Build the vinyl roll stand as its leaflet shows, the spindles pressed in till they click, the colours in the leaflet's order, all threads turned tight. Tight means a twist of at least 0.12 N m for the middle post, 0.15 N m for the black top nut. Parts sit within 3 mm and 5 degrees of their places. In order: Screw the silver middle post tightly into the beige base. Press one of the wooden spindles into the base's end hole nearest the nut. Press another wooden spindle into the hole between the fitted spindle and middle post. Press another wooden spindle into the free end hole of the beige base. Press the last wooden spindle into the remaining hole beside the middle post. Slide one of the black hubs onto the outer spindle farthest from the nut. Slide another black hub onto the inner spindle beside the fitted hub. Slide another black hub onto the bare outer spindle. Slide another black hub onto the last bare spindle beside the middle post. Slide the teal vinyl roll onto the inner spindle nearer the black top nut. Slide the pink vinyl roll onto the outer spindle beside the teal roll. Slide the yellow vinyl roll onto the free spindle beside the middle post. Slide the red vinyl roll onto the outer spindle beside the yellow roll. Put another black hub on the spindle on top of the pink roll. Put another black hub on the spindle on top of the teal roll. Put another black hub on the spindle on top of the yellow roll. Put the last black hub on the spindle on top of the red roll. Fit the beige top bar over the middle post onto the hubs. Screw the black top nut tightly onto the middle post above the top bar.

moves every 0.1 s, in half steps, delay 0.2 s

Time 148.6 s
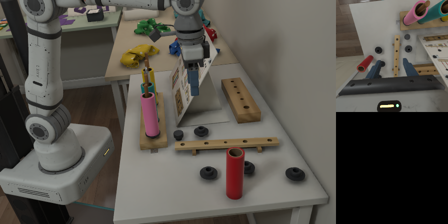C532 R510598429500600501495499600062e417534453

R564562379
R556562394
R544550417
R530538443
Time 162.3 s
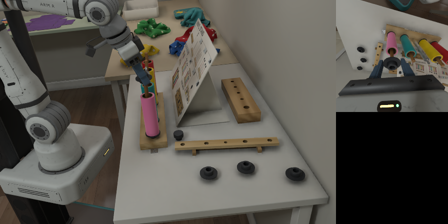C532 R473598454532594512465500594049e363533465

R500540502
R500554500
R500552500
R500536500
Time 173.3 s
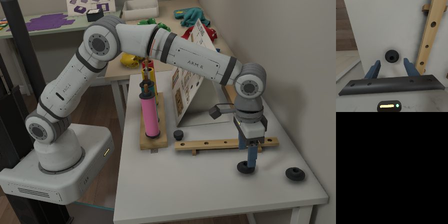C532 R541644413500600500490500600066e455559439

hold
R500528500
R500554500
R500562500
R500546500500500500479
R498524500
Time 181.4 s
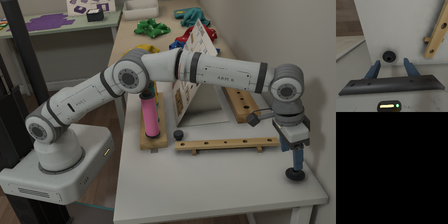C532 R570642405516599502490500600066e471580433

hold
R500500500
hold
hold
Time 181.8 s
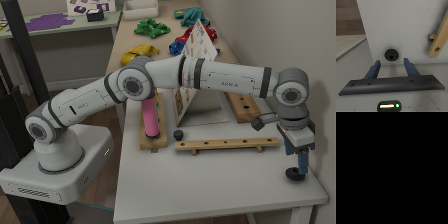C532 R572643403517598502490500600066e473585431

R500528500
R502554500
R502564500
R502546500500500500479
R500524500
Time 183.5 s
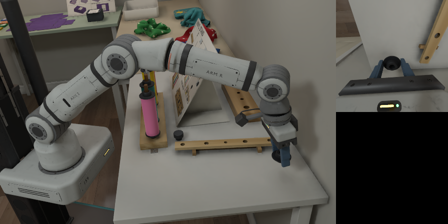C532 R560641409518598502490500600048e465570435

R388438590
R393440597
R400442604
R407448614500502502500
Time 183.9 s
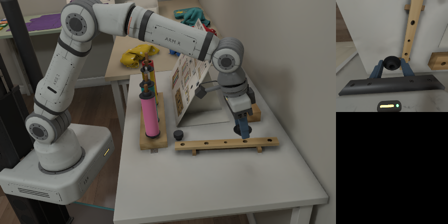C532 R537628426518598501491501600048e442547446

R413452619
R418454625
R420454627
R420454627502502502500
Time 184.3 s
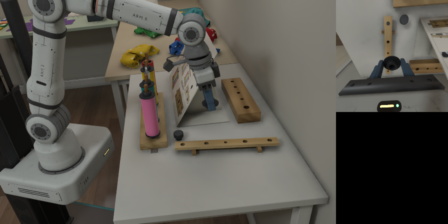C532 R518617448518598500492501600048e421535456

R420456627
R422456628
R420456629
R420454629502502500500
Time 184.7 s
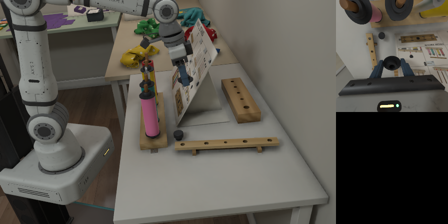C532 R501609473517598501493501600048e403531461

R420454629
R422454628
R424456626
R431464615
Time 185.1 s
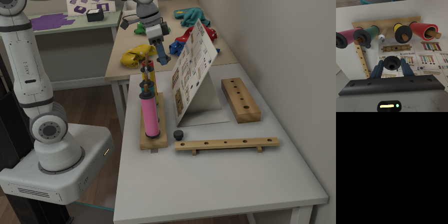C532 R485600498518598500494501600048e390530461

R440474599
R461496568502502502500
R478516540
R492522519
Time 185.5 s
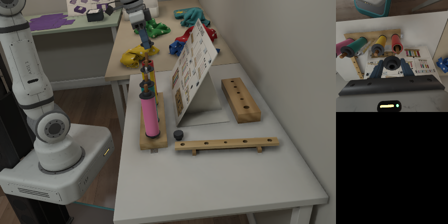C532 R471594518518598500494501600048e388530460

R497516506
R500508502
hold
hold
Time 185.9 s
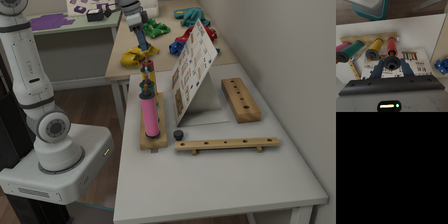C532 R469597522517599501495500600048e389530461

hold
R502508500
R502520500
R500526498
R500528500498500500500
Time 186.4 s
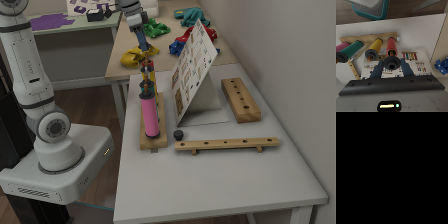C532 R469598522517598501495500600048e389530461

R500540500
R500554502
R500550500
R500534500
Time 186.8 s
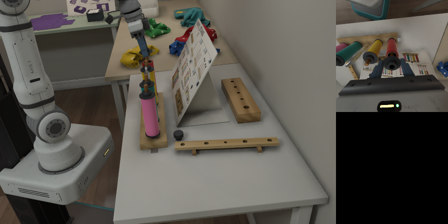C532 R469604522517599500495501600048e390530462

R500518500
hold
hold
hold
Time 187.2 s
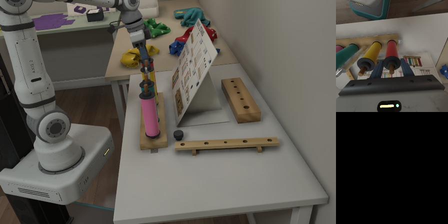C532 R469612522517599500495501600048e391530463

R500498500500500500512
hold
hold
hold
R486490499
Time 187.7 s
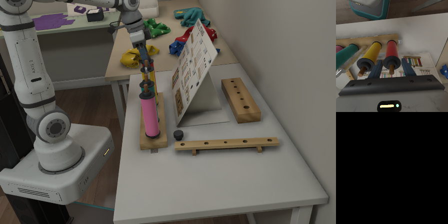C532 R469612522517599500495501600059e391530463

R462470498
R450448483500500502490
R464434461
R495428432500502504500
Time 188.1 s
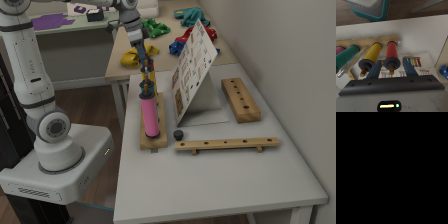C532 R466610522517599500495501600060e389530461

R523424405500502504500
R547434387501504506500
R564456377499504506500
R578490378499504508500
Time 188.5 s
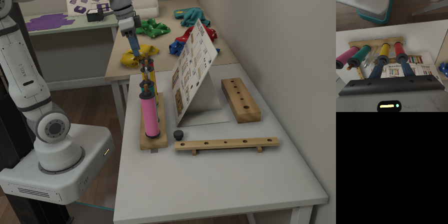C532 R464596510515599501496500600050e380530454

R587524385499504508500
R594552394499504506500
R595574406498504504500
R594586412498504504500
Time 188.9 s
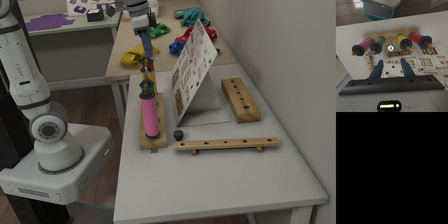C532 R478592486510600501498499600050e383530459

R594590416498502504500
R594592418498502504500
R594592418498504504500
R592592418498504504500
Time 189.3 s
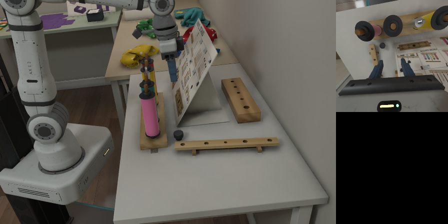C532 R497607469506600501501499600050e402531461

R592592418498502504500
R587586423498502504500
R576576434498502504500
R559558450498502502500
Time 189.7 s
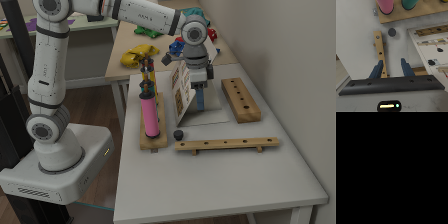C532 R516625453502600501503499600050e426537458

R541542466
R526526477500502500500
R515514486
R507508493
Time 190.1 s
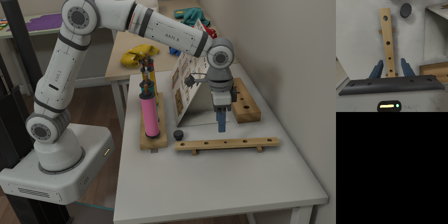C532 R528637442500600500504500600050e441546453

hold
hold
hold
R502524500
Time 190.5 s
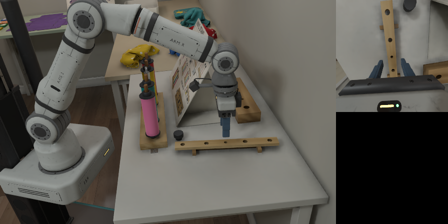C532 R530639440500600500505500600050e444547452

R504548498
R504562498
R502558500
R500546502
R500534500500500500477
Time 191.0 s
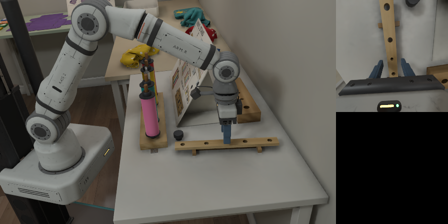C532 R531647440500600500505500600050e447549452

R498518500
hold
hold
hold
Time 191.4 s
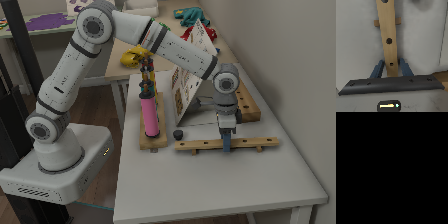C532 R531654440500600500505500600041e450551451

hold
R500492500500500500493
R498466498500498500504
R490436497500492500500
R465408489500476500500
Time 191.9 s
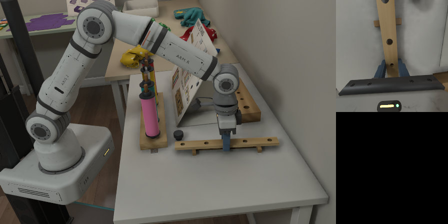C532 R531654440500600500505500600032e449551451

R442394484500462500500
R423382478500450500500
R417376476500444500500
R415374476498440502500
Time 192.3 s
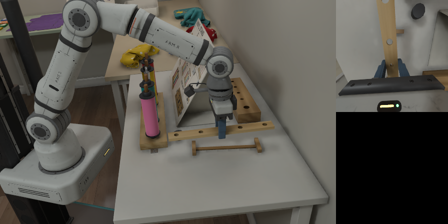C532 R525638438500600500490500599032e439544452

R414374482498440502500
R412380505498434502500
R413390533500428502500
R423414576500426502500
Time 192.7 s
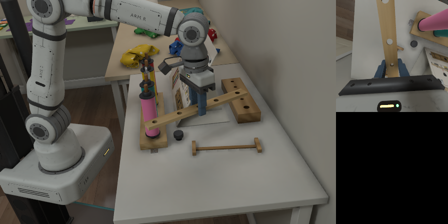C532 R508613433500600500452500587032e419535453

R437442611500426502500
R449470636500432502500
R460486645500438502500
R466496646502442502500
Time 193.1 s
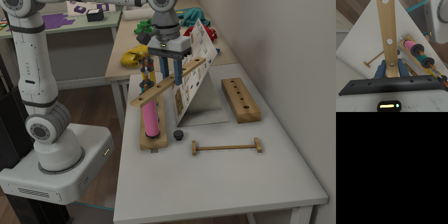C532 R493595446500600500415501553032e400531459

R470498642502444500500
R474502621502452500500
R479510597502462500500
R490524563502476502500
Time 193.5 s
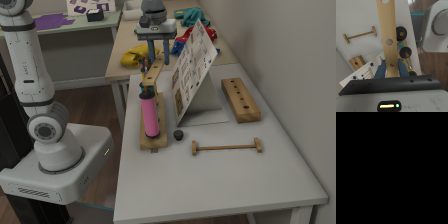C532 R485593474500600499401500514032e392530461

R495530535500488500500
R499526514500496500500
R498518504
R500508500
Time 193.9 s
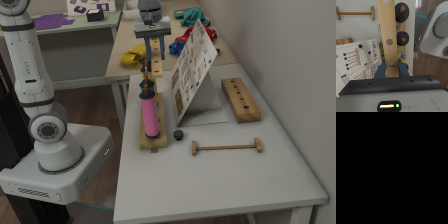C532 R481597488500600500400500495032e393530461

hold
hold
hold
R476502500
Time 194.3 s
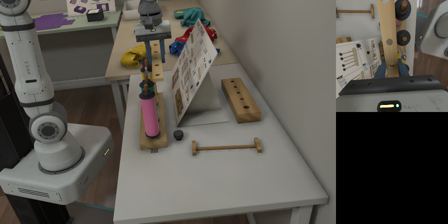C532 R481599489500600500400500495032e393530462

R452504499
R445506497
R460510498
R480516500500500502500
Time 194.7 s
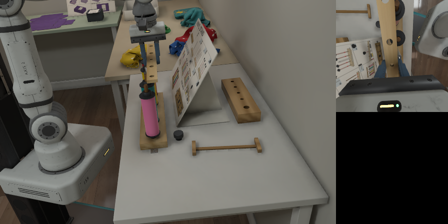C532 R475600489500600500400500495032e389530460

R490518501
R498520500
R500524500
R500524500
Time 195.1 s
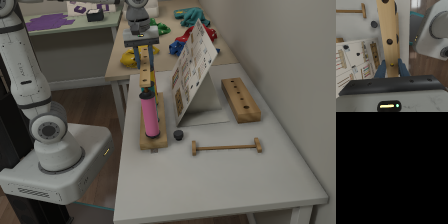C532 R471603488500600500400500495032e384530459

R502524500
R500516500
hold
hold
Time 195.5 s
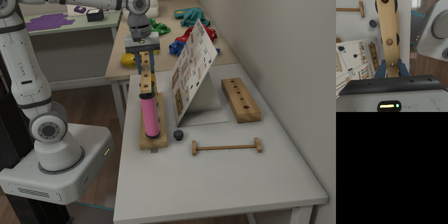C532 R471608488500600500400500495032e385530459

hold
R500500500500500500516
hold
hold
hold
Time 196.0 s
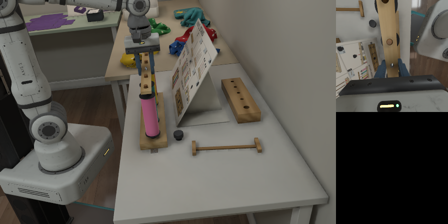C532 R471608488500600500400500495034e385530459

R500494500
R502468500
R504442498500498500503
R517438486500492500500
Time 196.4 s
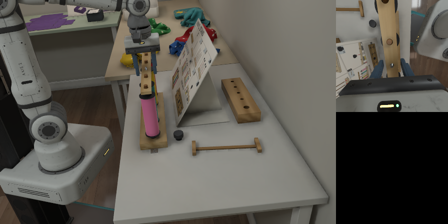C532 R471608488500600500400500495048e385530459

R538456474500484500500
R572484453500470500500
R596510436500458500500
R605534423500446500500
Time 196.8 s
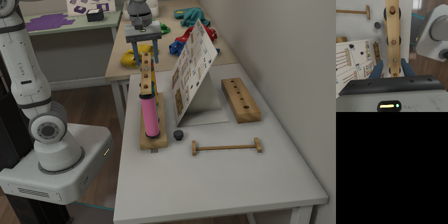C532 R475598486500600500401500489051e386530460

R598554418498440500500
R575582422498434498500
R545608429498432498500
R509624445500436500500
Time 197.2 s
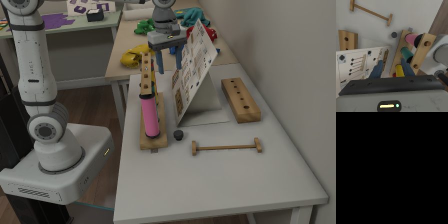C532 R494603472499600500410500456051e403531462

R484626459500444500500
R471610475500456498500
R472588483498466498500
R480560486498476498500
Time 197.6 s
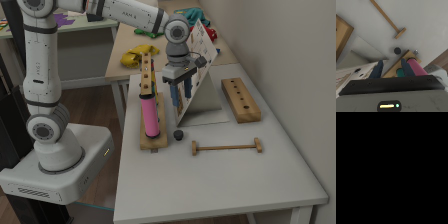C532 R499626460499600501437500422051e413533460

R489540491500484500500
R493522495500492500500
R496512498500496500500
R498506498
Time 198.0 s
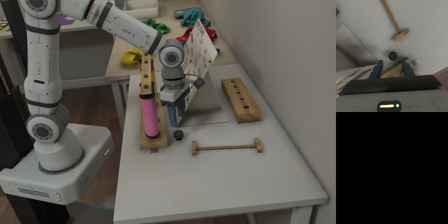C532 R495640457500600500453500412051e414533459

hold
hold
hold
R498530500
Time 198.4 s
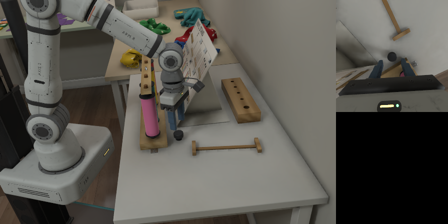C532 R494642457500600500454500411051e415534459

R498560500
R500570502
R502552502500500500477
R500526500
